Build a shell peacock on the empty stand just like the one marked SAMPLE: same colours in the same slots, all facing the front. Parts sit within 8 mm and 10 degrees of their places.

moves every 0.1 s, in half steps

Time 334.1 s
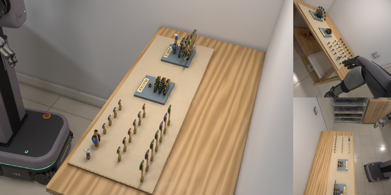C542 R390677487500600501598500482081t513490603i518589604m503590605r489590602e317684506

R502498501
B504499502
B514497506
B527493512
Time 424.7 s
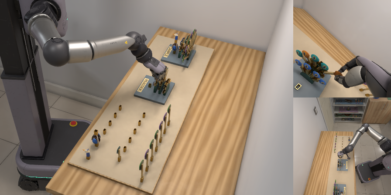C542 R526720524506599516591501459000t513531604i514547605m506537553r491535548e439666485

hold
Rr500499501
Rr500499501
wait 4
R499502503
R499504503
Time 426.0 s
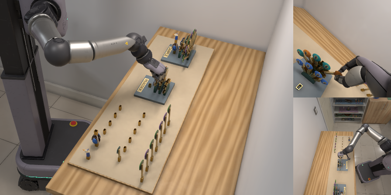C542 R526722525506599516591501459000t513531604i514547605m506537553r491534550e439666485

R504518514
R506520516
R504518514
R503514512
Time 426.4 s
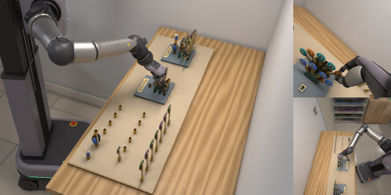C542 R527726527506599516591501459000t513531604i514547605m506537553r491534550e442666487

R501508509
hold
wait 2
R499500503t501505498i501495498
Rt499500500i500499500
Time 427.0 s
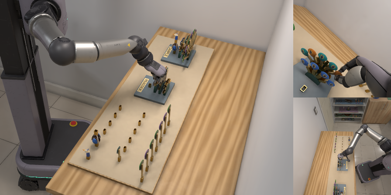C542 R527727528506599516591501459000t513531604i514547605m506537553r491534550e443666487

Rt500498500i500501500
Rt500497500i499503500
R499498503t501496500i500504500
R500494500
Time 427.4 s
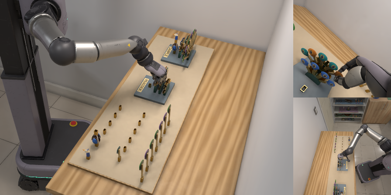C542 R527727528506599516591501459004t513528604i514550605m506537553r491534550e443666487

R497480495t500497500i500503500m500500503r500500502
R494470487i499503500m500500505r500500504
R484466470498500501500m500500505r500500504
R476470449492500503500m500500505r500500503
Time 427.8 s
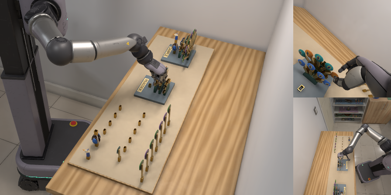C542 R526723526506599516591501459008t513525604i514554605m506537557r491533553e440666486

R465480422484500506500t499499500m500500502r500500502
R457490406479500509500i499500500m499500502
R453498397476500511500m499500502
R452502395473500511500
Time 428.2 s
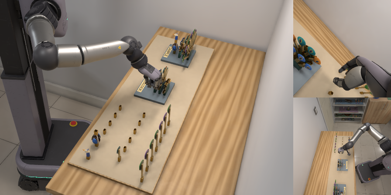C542 R519721509502600505591500459009t512524604i513555605m505537560r491533555e430668481

R452506395473500511500
R452508392473500511500m500500501
R452510392473500511500
R452510392473500511500
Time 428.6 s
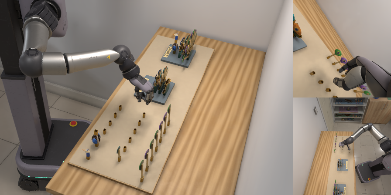C542 R510722489495599488592500460009t512524604i513555605m505537562r491533555e419674479

R452512395473500511500
R452514395472500512500
R453516394472500512500
R453518394473500511500
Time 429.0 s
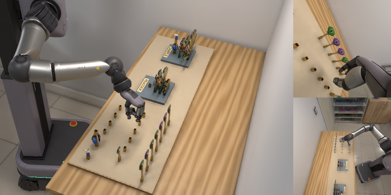C542 R502724471490596474592499460009t512524604i513555605m505537562r491533555e410680479

R454520399475500509500
R456524405477500508500e466512503
R463530419483500507500
R472536437
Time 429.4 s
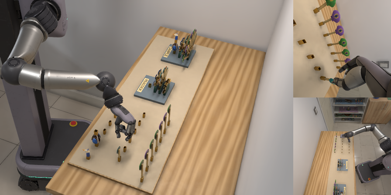C542 R493729450484590459592499460009t512524604i513555605m505537562r491533555e404683479

R483540461
R492540481
R497528495
hold
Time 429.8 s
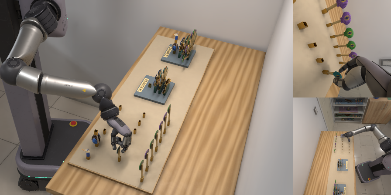C542 R491736444483589458592499460009t512524604i513555605m505537562r491533555e403683479

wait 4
R501498502
hold
R502498503
hold
hold
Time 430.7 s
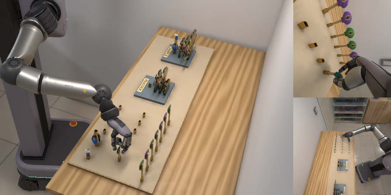C542 R491737445483589458592499460009t512524604i513555605m505537562r491533555e403683479

hold
R500498500t500503500i500496500
Rt500504500i500495500
R500498500
R500498500t500503500i501495500
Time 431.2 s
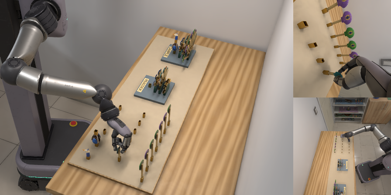C542 R491737444483589458592499460004t513527604i513551605m505537562r491533555e403683479

Rt500503500i501495500
Rt500503500i501495500
Rt500500501
R499496503t500503499i500495498
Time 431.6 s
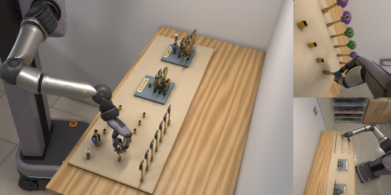C542 R491736444483589458592499460001t512528605i514547606m505537562r491533555e403683479

R499482503t501508497i501492496m500500498r500501498
R501462502t502512496i502490496m500500497r500500497
R503432508503500498500
R507412517509500496500m500500497r500500498
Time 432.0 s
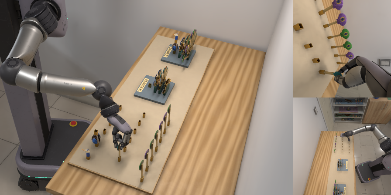C542 R491731445484590459592498460000t513530604i514546605m505537559r491534552e402683480

R519410543521500491500i501490496r500500498
R529422569533500488500m500500497r500500498
R542446592538500484500
R546468604540500485500m500500498r500501498
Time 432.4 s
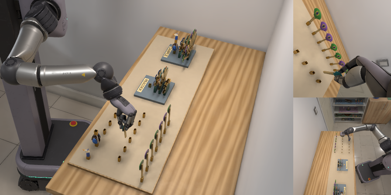C542 R496717456490596475592499460000t513530604i514546605m505537556r491534550e404682479

R549486609542500484500m500500498r500501498
R548498612542500484500
R548506612542500484500m500500498r500501498
R548514612542500484500
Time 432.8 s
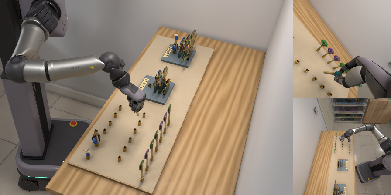C542 R505716476500600500592500460000t513530604i514546605m505537554r491535548e409680479

R547520610542500484500
R547524610542500484500
R546528609542500484500
R547530606542500484500
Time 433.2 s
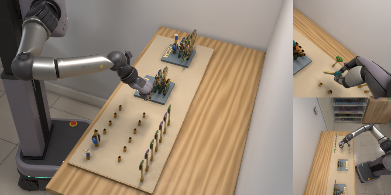C542 R514720497510596526592502460000t513530604i514546605m505537554r491535547e414677479

R542532599534500487500
R536532586527500489500
R527532566514500493500
R518528545507500496500
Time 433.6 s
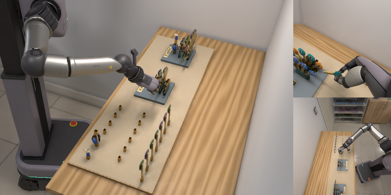C542 R521726513516589543592503460000t513530604i514546605m505537554r491535547e422673480

R511518527
R503508512
hold
hold
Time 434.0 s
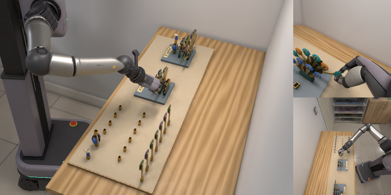C542 R523728517517588544592502460000t513530604i514546605m505537554r491535547e425672480

hold
hold
Rt501511496m500501499r500499502
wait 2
Rr500499501
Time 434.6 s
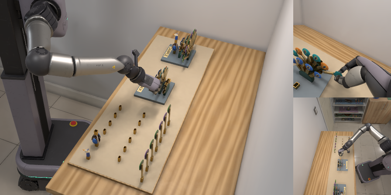C542 R523728517517588544592502460000t513530604i514546605m505538553r491535549e425672480

Rr500499501
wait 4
R501500504
R502502506
R501504509
R502506511
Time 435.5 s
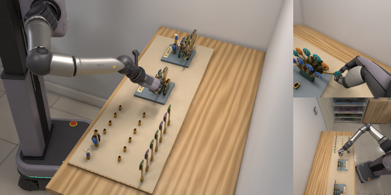C542 R523729517517588544592502460000t513530604i514546605m505538553r491534550e426672480

R504508514
R506510516
R506512520
R506512520
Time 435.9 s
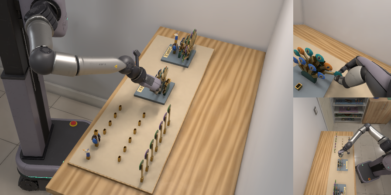C542 R524731519517588544592502460000t513530604i514546605m505538553r491534550e428672481

R506512520
R507510517
R503506512
hold
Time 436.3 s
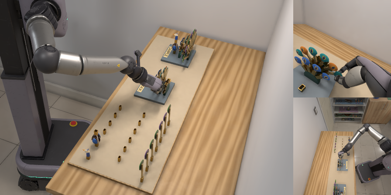C542 R525733522517588544592502460000t513530604i514546605m505538553r491534550e431671482

hold
hold
R499500503t501505498i501495498
R501500504t499500500i500499500
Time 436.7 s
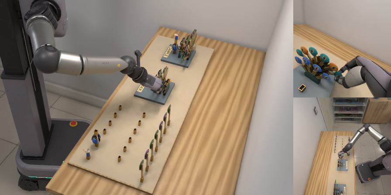C542 R525733522517588544592502460000t513529604i514546605m505538553r491534550e431671482

Rt500499500i500501500
Rt500498500i499503500
R500498500t501496500i500504500
R499494498t500495500i499507500m500500502r500500501
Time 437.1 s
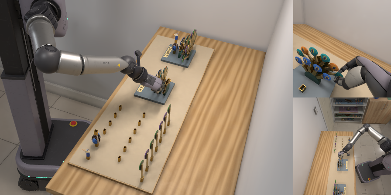C542 R525733523517588544592502460005t512526604i513550605m505538553r491534550e431671482

R496484491t500496500m500499506r500500503
R491476479t500498500m500499504r500500504
R490470456498500501500m500499505r500500504
R488468431494500502500m500499504
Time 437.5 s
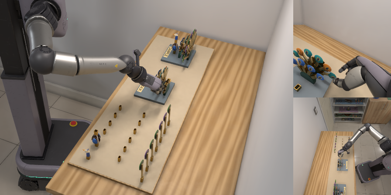C542 R524729519517588543592502460010t512523604i513555605m505537558r491533554e428671481

R489470408489500505500m500500504
R491472393486500504500m500500502r500500501
R492474387484500506500m500500502
R493476385483500507500m500500501
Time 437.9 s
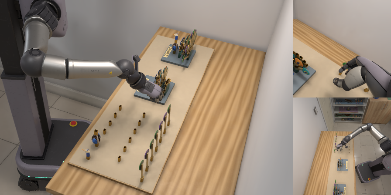C542 R522724497514592536592502460010t512523604i513555605m505536562r491533555e421673479

R493480385483500507500
R493480385483500507500
R492482383483500507500
R492484383483500507500
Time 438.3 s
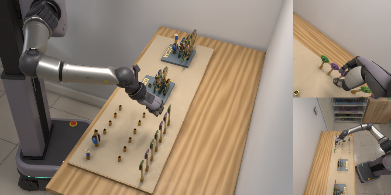C542 R521721478510596527592501460010t512523604i513555605m505536562r491533555e420673479

R493488385483500507500
R493494385483500507500
R493500392483500507500
R495508402484500506500
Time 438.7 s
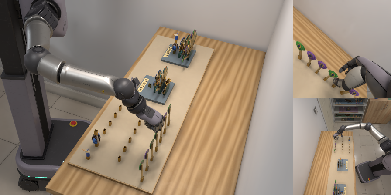C542 R520720454506598517592501460010t512523604i513555605m505536562r491533555e424671480

R496526426
R497540449
R499546477e519514504
R500542493
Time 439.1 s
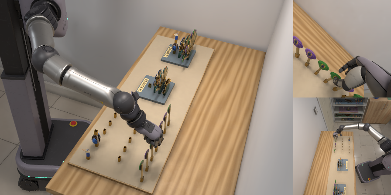C542 R519727445505599514592501460010t512523604i513555605m505536562r491533555e430671481

R499528503
hold
hold
R499498503498500501500
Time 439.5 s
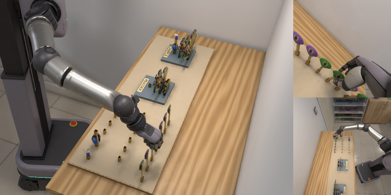C542 R519730445505599513592501460010t512523604i513555605m505536562r491533555e430672481

R498498501
hold
hold
hold
R498498504
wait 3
Rt500504500i500495500
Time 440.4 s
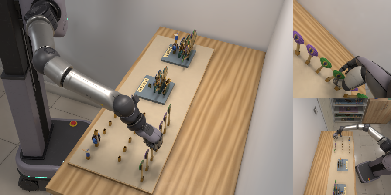C542 R519730445505599513592501460010t512523604i513555605m505536562r491533555e430672481

hold
Ri501494500
Rt500503501i501494500
Rt500503500i501494500
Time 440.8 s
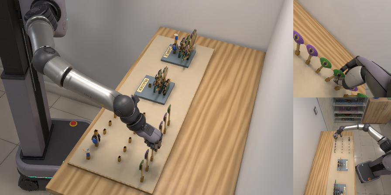C542 R519730445505599513592501460003t512527604i513549606m505536562r491533555e430672481

Rt500504500i501494499
Rt501504498
Rt501508497i501492496m500500498r500501498
Rt502512496i502489495m500500497r500500497
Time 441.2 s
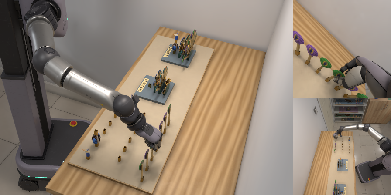C542 R519730445505599513592501460001t513527604i514546606m505536562r491534555e430672481

Rt501512496
R499488503m500500497r500500498
R499472503r500500498
R497448507m500500497r500500498
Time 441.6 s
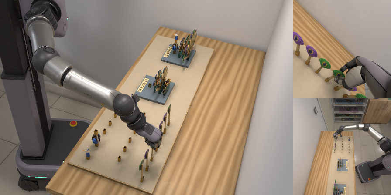C542 R519728445505599513592501460001t512528604i514546605m505537558r491534552e430672481

R495426518
R492414542497500502500t502511497m500500497r500500498
R488414573492500503500
R485424599491500504500
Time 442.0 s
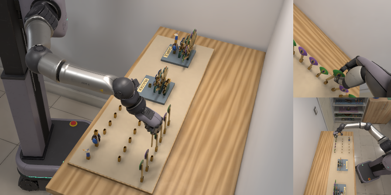C542 R518715452504599511592501460001t512528604i514546605m505537555r491534550e424670480

R484436617489500502500m500501498r500501498
R487448624489500505500
R489456628489500505500
R494462631489500505500
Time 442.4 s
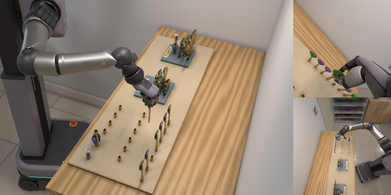C542 R515705473501600504592500460001t513528604i514546605m505538553r491535548e419672479

R500466633489500505500r500501499
R505470634489500505500
R514474633489500505500e556454515
R521478633489500505500
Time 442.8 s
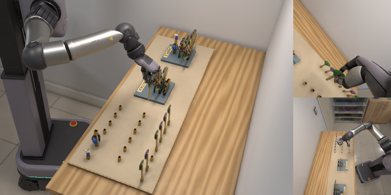C542 R516699496499600496591499459001t513528604i514546605m505538553r491536547e425666481

R528484633489500505500
R536488630489500505500
R544490627489500505500
R552496624489500505500
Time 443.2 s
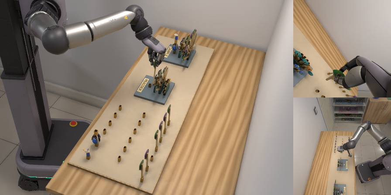C542 R522696519495599488591499459001t513528604i514546605m505538553r491536547e441654489

R559502621489500505500e603458590
R566510617489498505500e602474598
R571520609489498505500t503512496i501490496r500501500e597488606
R568532594489500502500e584500600
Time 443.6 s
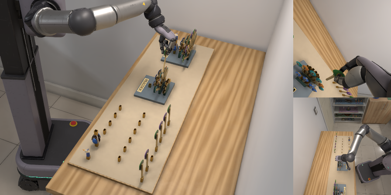C542 R534698540492598481591500459001t513528604i514546605m505538553r491536547e460648507

R557548575491500501500e566516584
R538554549
R519554521
R505540504
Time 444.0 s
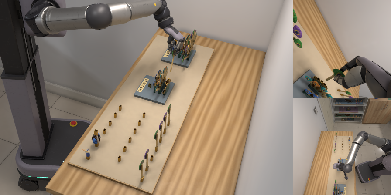C542 R542707550491597477591499459001t514528604i514547605m505538553r491537547e469651519

hold
hold
hold
hold
Rr500499502
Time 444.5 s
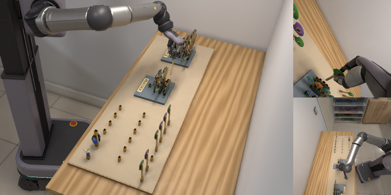C542 R542710550491597477591499459001t514528604i514547605m505538553r491536548e470652519

hold
hold
Rr500499501
hold
Rr500499501
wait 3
R493504500
R489510498
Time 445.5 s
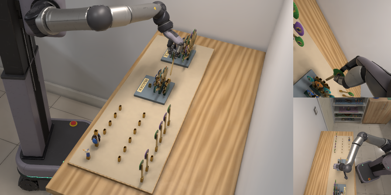C542 R542711550491597477591499459001t514528604i514547605m505538553r491534550e470652518

R488514496
R492516496
R494516494
R497518495
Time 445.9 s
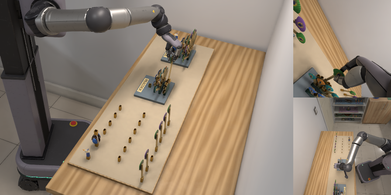C542 R541714549491597477591499459001t514528604i514547605m505538553r491534550e469652517

R497520495
R496522493
R496520493
R495518496
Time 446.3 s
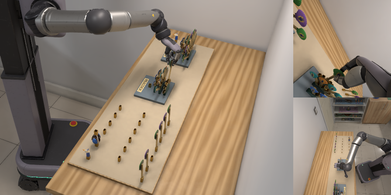C542 R540718547491597477591499459001t514528604i514547605m505538553r491534550e469654516

R497510499
hold
hold
R498500501t501509497i501492497r500499500
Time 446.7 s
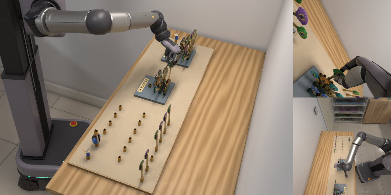C542 R540719547491597477591499459001t514528604i514547605m505538553r491534550e469654516

Rt500503499i500497499
Rt500499500i500501500r500501500
Rt500498500i500502500r500501500
R498496501t500497500i500503500
R498494504t500496500i500504500
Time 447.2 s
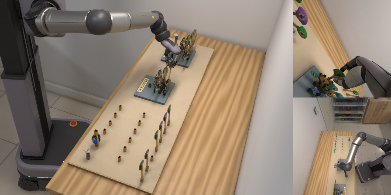C542 R540719547491597477591499459005t514526604i514549605m505538553r491535550e469654516

R500482507t500496500i500506500m500500502r500499503e500500500
R500470507t499499500i499505500m500499506r500499504
R498470489502500499500t499500500m500500505r500499504
R493476464506500498500m500500502r500500503
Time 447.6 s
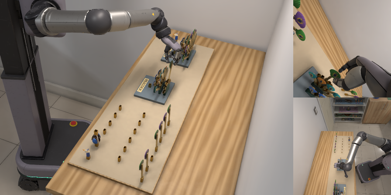C542 R540715547491597478591499459010t513523604i513555605m505537558r491533553e469653515

R485488431514500496500m500500502
R479494404522500493500m500500502
R475498387528500488500e416528395
R473500381532500486500m500500502e401540395
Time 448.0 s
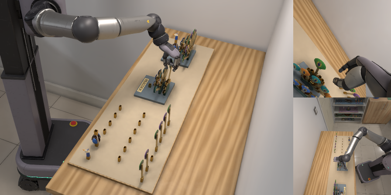C542 R538714532495599490591500459010t513523604i513555605m505537560r491534555e458655501

R471504377532500486500e397546407
R473504376533500488500m500500502e402548426
R472506379533500488500
R474506378533500488500
